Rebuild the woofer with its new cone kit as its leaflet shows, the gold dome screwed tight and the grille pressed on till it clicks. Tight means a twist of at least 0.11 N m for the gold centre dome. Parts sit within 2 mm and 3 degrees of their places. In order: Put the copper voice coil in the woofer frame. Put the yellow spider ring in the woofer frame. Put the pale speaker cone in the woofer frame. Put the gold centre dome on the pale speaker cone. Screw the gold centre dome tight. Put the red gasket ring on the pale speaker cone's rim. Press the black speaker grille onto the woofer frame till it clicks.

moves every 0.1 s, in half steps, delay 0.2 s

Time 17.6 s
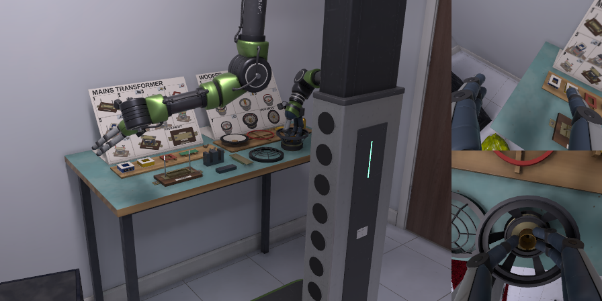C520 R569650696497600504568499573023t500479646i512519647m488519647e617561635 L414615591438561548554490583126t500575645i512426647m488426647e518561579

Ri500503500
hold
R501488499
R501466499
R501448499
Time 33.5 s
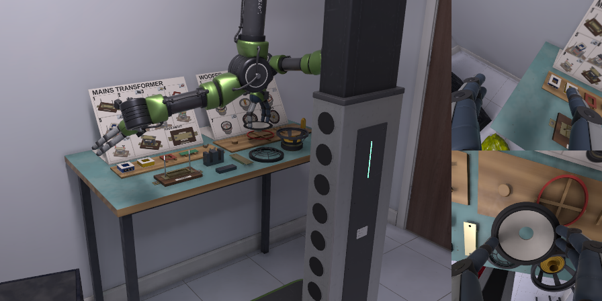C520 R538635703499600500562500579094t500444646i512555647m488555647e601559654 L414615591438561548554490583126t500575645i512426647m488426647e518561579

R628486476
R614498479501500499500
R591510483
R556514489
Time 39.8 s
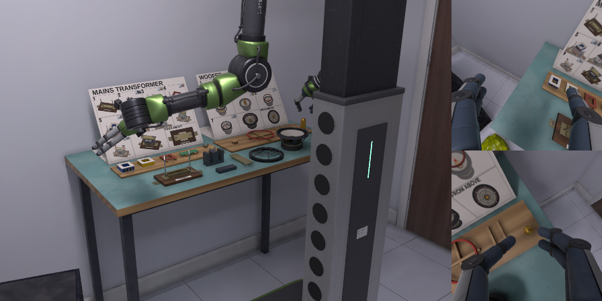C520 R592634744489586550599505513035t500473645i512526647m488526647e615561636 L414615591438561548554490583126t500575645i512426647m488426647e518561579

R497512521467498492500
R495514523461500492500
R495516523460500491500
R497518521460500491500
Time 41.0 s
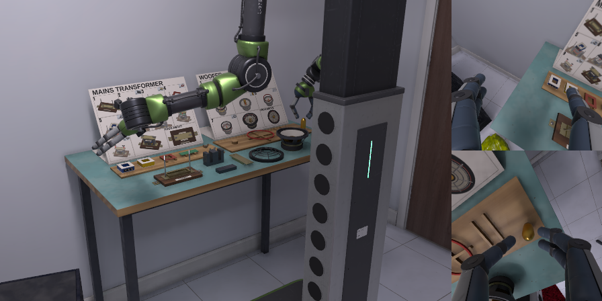C520 R590644750500600500599500512035t500473645i512526647m488526647e613554673 L414614591438561548554490583126t500575645i512426647m488426647e518561579

hold
hold
hold
Rt500504500i500495500m500496500
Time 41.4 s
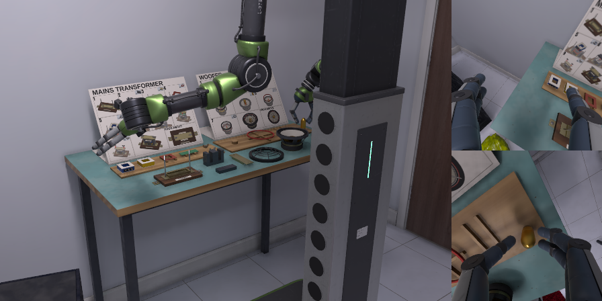C520 R590649750500600500599500512035t500473645i512526647m488526647e612553676 L414614591438561548554490583126t500575645i512426647m488426647e518561579

Rt500512500i500488500m500488500
Rt500512500i500488500m500488500
Rt500506500i500495500m500495500
Rt500503499i500497499m500497499
Rt500508496i500494497m500493497
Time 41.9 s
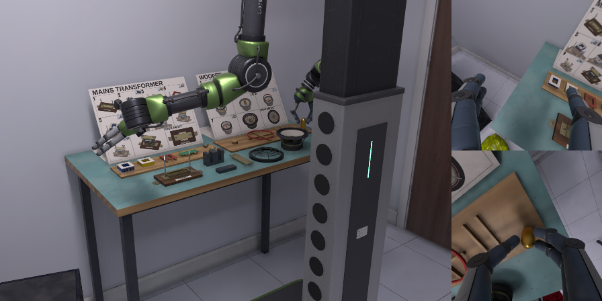C520 R590649750500600500599500512018t500482646i512517647m488518647e612553676 L414614591438561548554490583126t500575645i512426647m488426647e518561579

Rt500512495i500490496m500490496
hold
Rt500511495i500490496m500489496
Rt500511496i500490497
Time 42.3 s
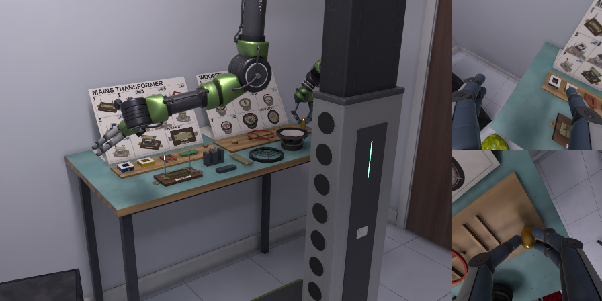C520 R590649750500600500599500512015t500484645i512516646m488517647e612553676 L414614591438561548554490583126t500575645i512426647m488426647e518561579

hold
hold
R500482497
R498466496500498500500
R497454486500490500500
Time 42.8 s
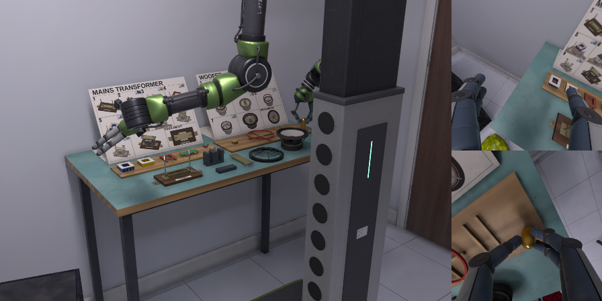C520 R590649750500600500599500512015t500484645i512515647m488516646e612553676 L414614591438561548554490583126t500575645i512426647m488426647e518561579

R492454471500478500500
R485458454500468500500
R480464439500462500500
R475468429500458500500
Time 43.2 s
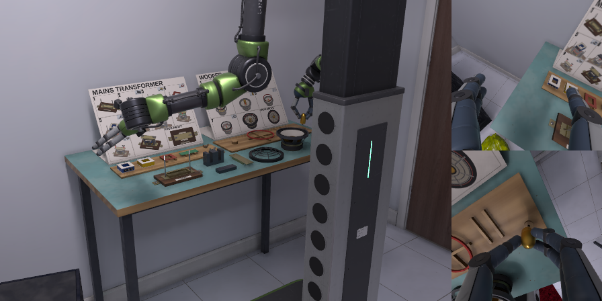C520 R589642748500600501598500518015t500484645i512515647m488516646e612555671 L414614591438561548554490583126t500575645i512426647m488426647e518561579

R474472425500456500500
R474476425497456500500
R474478425497458500500
R475480423497458500500
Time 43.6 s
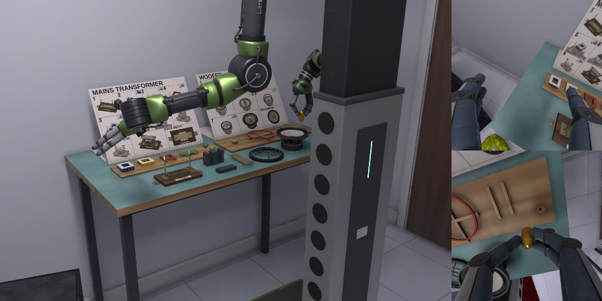C520 R585636737500600501591499542015t500484645i512515647m488516646e612558660 L414614591438561548554490583126t500575645i512426647m488426647e518561579

R475482423500458500500
R474484422500456500500
R472486423500456500500
R474488422499456501500
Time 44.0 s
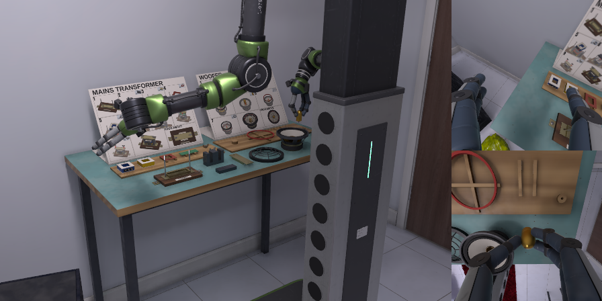C520 R580633723500600501576499564015t500484645i512515647m488516646e612560651 L414615591438561548554490583126t500575645i512426647m488426647e518561579

R474488422499458501500
R474492422499458501500
R475496426500458500500
R479504434499462499500
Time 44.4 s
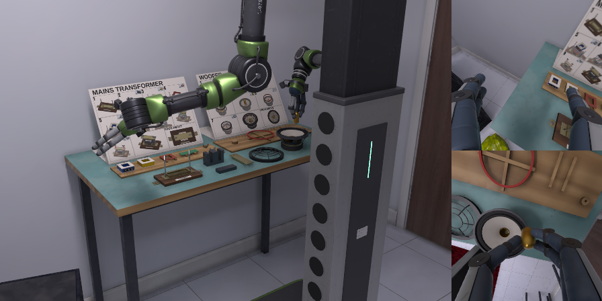C520 R574630709500600501556499583015t500484645i512515647m488516646e613561643 L414615591438561548554490583126t500575645i512426647m488426647e518561579

R483512450500470500500
R490514469499482501500
R497512486499492501500
R501508496
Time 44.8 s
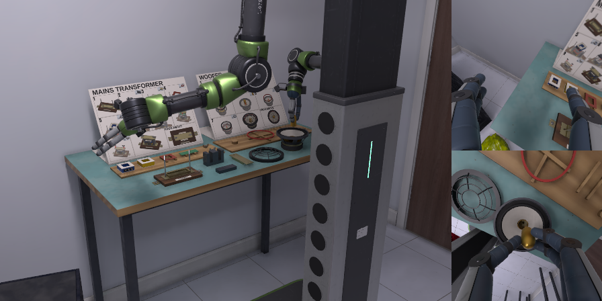C520 R570631697500600501535499594015t500484645i512515647m488516646e615561638 L414615591438561548554490583126t500575645i512426647m488426647e518561579

R503506500
hold
hold
hold
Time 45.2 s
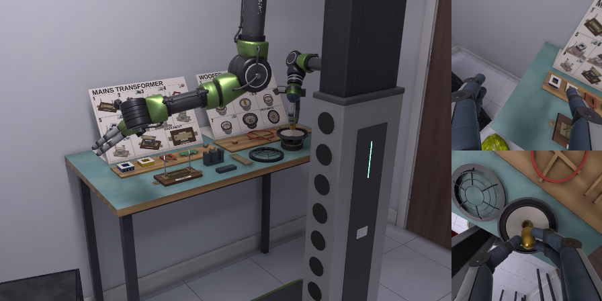C520 R569633696500600500531500595015t500484645i512515647m488516646e615561638 L414615591438561548554490583126t500575645i512426647m488426647e518561579

R501520499
R500540500501500499500
R500546500
R501538501
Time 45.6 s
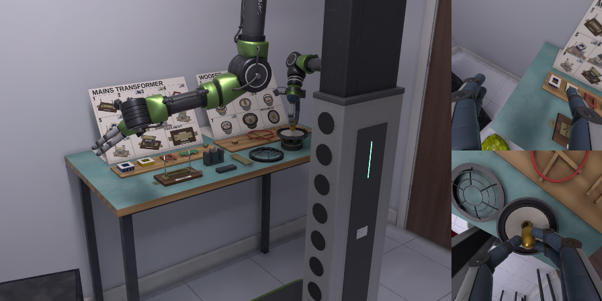C520 R569635696500600500532500595015t500484645i512515647m488516646e615561638 L414615591438561548554490583126t500575645i512426647m488426647e518561579

R503530500
R501528499
R501526499
R501522499
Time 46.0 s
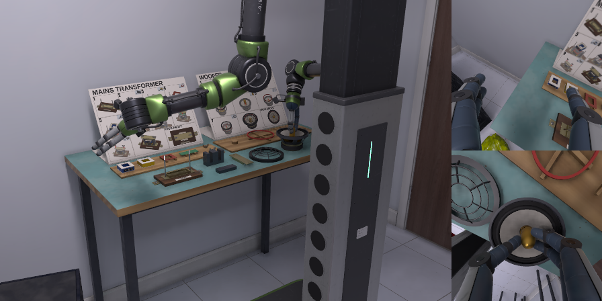C520 R569642696501600501531499595015t500484645i512515647m488516646e614561640 L414615591438561548554490583126t500575645i512426647m488426647e518561579

R501514499
hold
hold
hold
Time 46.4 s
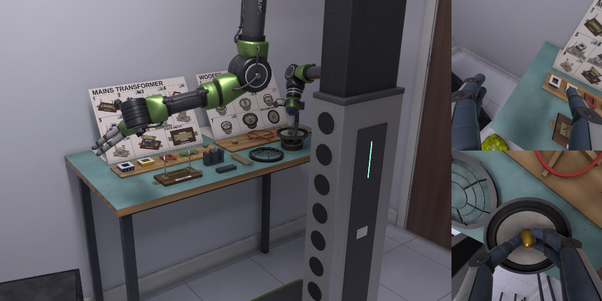C520 R569646696501600501531499595014t500484645i512515646m488516646e613561641 L414615591438561548554490583126t500575645i512426647m488426647e518561579

R501498501500526500500
R501498501500556500500
R501500501500590500500
R501500501500610500500t500510496i500492497m500491497
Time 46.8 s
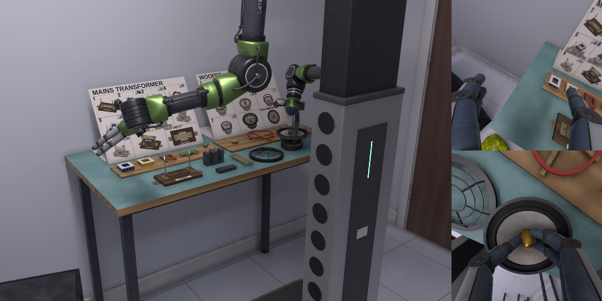C520 R569646696501600501539499592014t500484645i512514646m488516646e614561641 L414615591438561548554490583126t500575645i512426647m488426647e518561579

R503500503500622500500t500511496
R503500503501626501500t500509497i500493497m500492497
R504500501501628501500t500511496i500492497m500491497
R504500501501626501500t500512496m500490497
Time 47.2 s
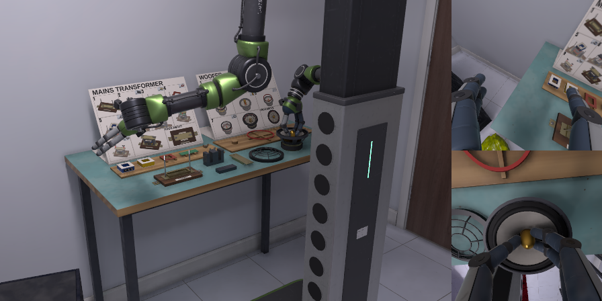C520 R569646696502600500588498547015t500483645i512514646m488516646e617561633 L414615591438561548554490583126t500575645i512426647m488426647e518561579

R506500500501618501500
R506500500503610500500
R506500500503598500500
R504500498501582501500
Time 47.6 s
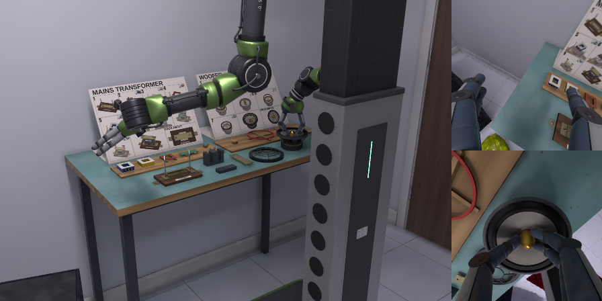C520 R569646697501600499596498472015t500483645i512514646m488515647e623559623 L414615591438561548554490583126t500575645i512426647m488426647e518561579

R504500498501558501500
hold
R501500499501512499500
hold
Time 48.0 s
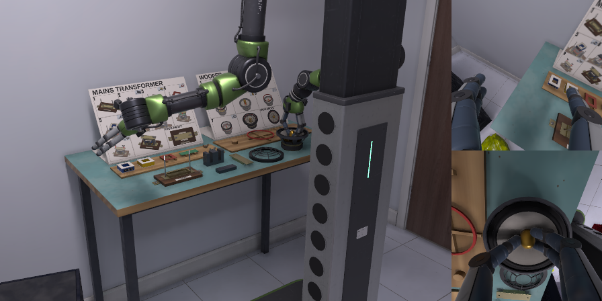C520 R570646697500600499572499431014t500483645i512514646m488515647e628558620 L414615591438561548554490583126t500575645i512426647m488426647e518561579

hold
Rt500510496i500493497m500492496
Rt500508497i500495498m500493497
R504498498t500504499i500497499m500497499
R504494498t500501500i500499500m500500501
R504492498t500499500i500501500m500501500
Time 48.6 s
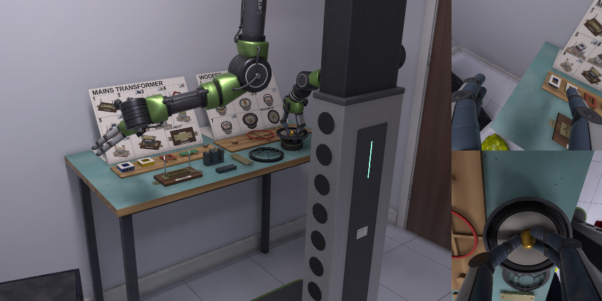C520 R570646697501600499571499429015t500483645i512515646m488516646e628558620 L414615591438561548554490583126t500575645i512426647m488426647e518561579

R503490500t500498500i500503500m500502500
R501492499500484500500t500497500i500504500m500504500
R501496499499458499500t500497499i500504500m500504500
R500498497497430497500
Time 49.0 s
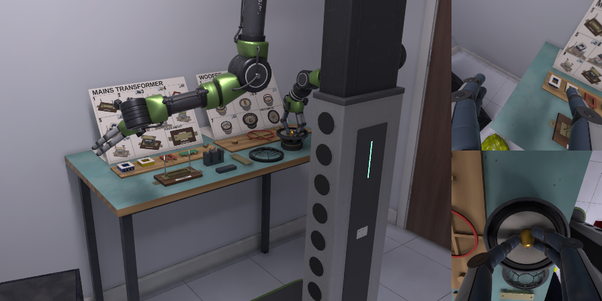C520 R570645697501600499571499429020t500480646i512516646m488518647e629558619 L414615591438561548554490583126t500575645i512426647m488426647e518561579

R499498499497406497500
R496498499500390497500
R496498499500378497500i500502500m500501500
R497500497500372497500
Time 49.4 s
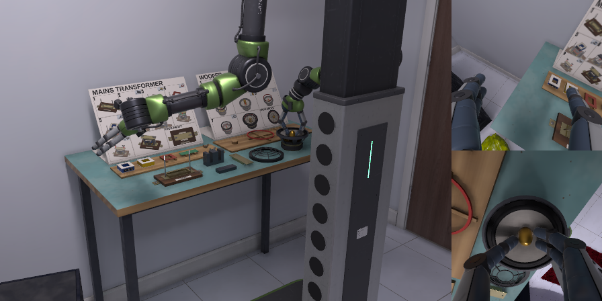C520 R570645696504600499594496467026t500478645i512519647m488521647e626558620 L414615591438561548554490583126t500575645i512426647m488426647e518561579

R500498497501370496500t500500501
R503500497501368496500
R504500496500368497500
R506500497499368499500
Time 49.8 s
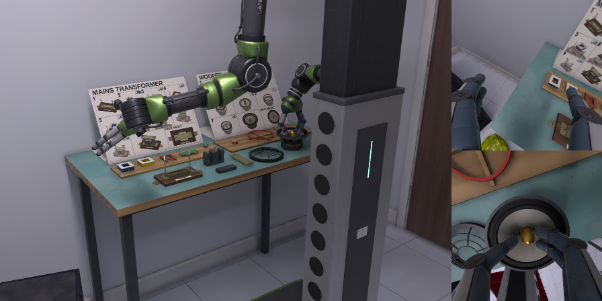C520 R569645696505600504589493544027t500477645i512521647m488522647e620560628 L414615591438561548554490583126t500575645i512426647m488426647e518561579

R506498497499368499500
R506498500500368497500
R506500500500368497500
R506500500500368497500
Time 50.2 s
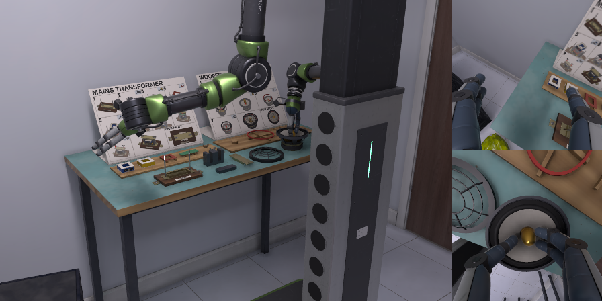C520 R569645695501600508528493596027t500477646i512521647m488522647e616561636 L414615591438561548554490583126t500575645i512426647m488426647e518561579

R506500500500368497500
R504498501500370497500
R504498501500370497500
R503500500499370499500
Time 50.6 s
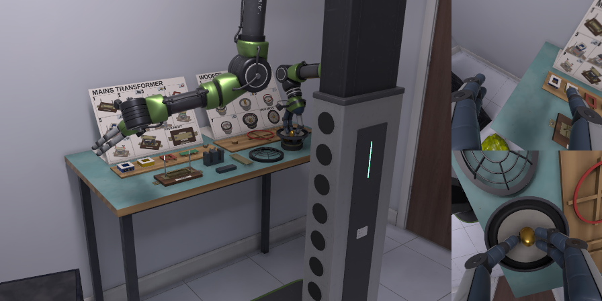C520 R570645696496600507449492585027t500478646i512521647m488522647e613561641 L414615591438561548554490583126t500575645i512426647m488426647e518561579

R503500500500368500500
R503500500500368500500
R503498503501368499500
R503498503501368499500
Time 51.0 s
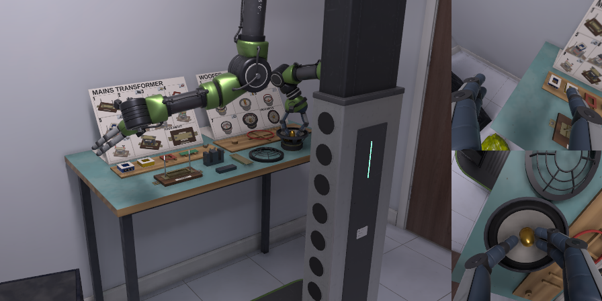C520 R570645696492600501402492521027t500478646i512521647m488522647e613561640 L414615591438561548554490583126t500575645i512426647m488426647e518561579

R501498501501368499500
R501500499500368500500
R500500500501370501500
R500500500501370501500
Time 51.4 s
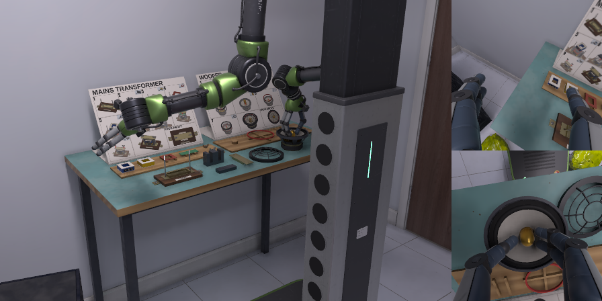C520 R570645697495600495419493442027t500478646i512521647m488522647e619561635 L414615591438561548554490583126t500575645i512426647m488426647e518561579

R499500499501370501500
R499498499500376503500
R499498501502396504500
R500498500502424504500
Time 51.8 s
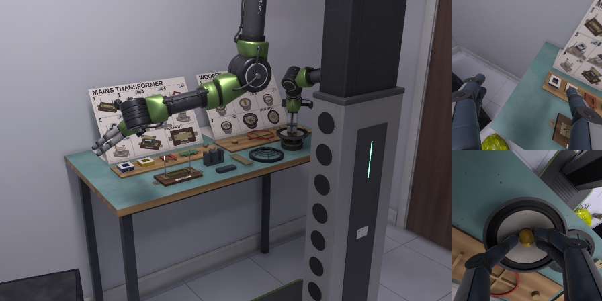C520 R570645696501600492487492401027t500478646i512521647m488522647e626559628 L414615591438561548554490583126t500575645i512426647m488426647e518561579

R500500500502458504500
R501500499501482501500
hold
hold
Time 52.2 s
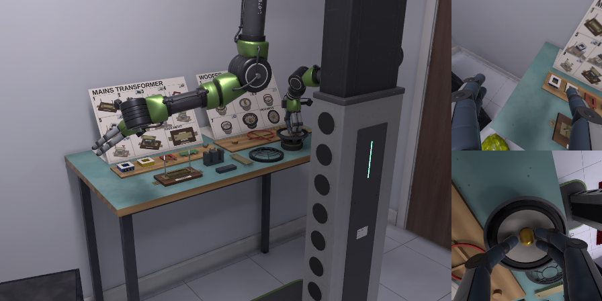C520 R570645697502600493530493405027t500478646i512521647m488522647e629558624 L414615591438561548554490583126t500575645i512426647m488426647e518561579

R503500500499502501500t500503500i500498500m500498500
R501502501t500506500i500495500m500494500
hold
R500502500t500506500i500495500m500494500
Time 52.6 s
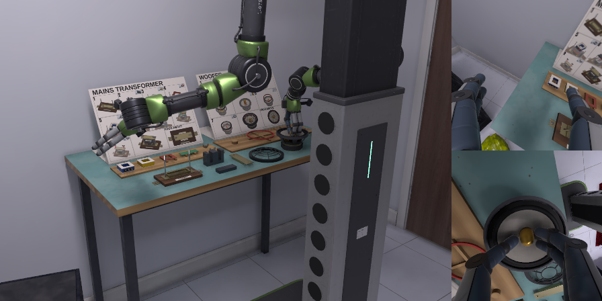C520 R570645697502600494531493405025t500479646i512520647m488521647e629558624 L414615591438561548554490583126t500575645i512426647m488426647e518561579

Rt500500499i500495500m500494500
R501502499500504500500t500504498i500498499m500497499
R503502500500528500500t500510496i500494497m500493497
R503502500499556499500t500516494i500490496m500490495
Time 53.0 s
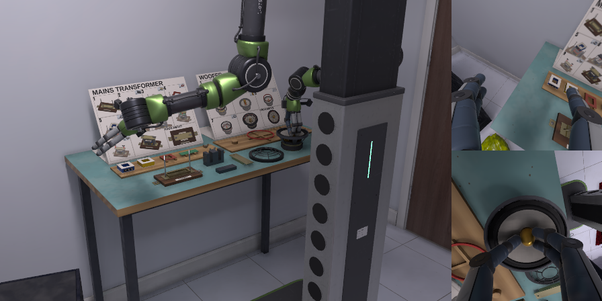C520 R569645697502600493530493405017t500482646i512517647m488516648e628558624 L414615591438561548554490583126t500575645i512426647m488426647e518561579

R504500498499590499500t500516493i500490496m500489495
R504500498500614500500m500490496
R504500498500628500500t500515494
R506500497500632500500
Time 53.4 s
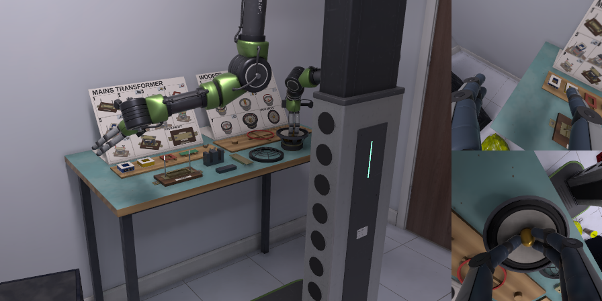C520 R570645697499600492492492401014t500484645i512516646m488515646e627559626 L414615591438561548554490583126t500575645i512426647m488426647e518561579

R504500496499632499500i500490496
R503498497500632497500
R503500497497632497500
R501500496499632499500
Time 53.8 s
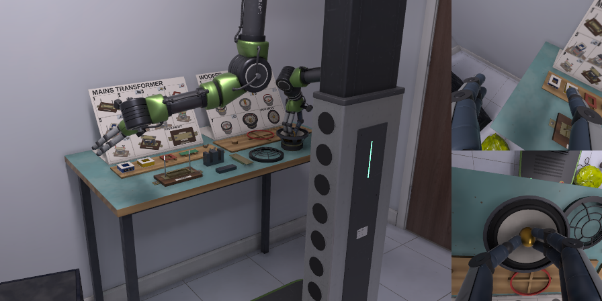C520 R570645697493600495422492438014t500484645i512516646m488515646e622560632 L414614591438561548554490583126t500575645i512426647m488426647e518561579

R501498496499632499500
R500498494499632499500
R498498496497632500500
R498498496497632500500
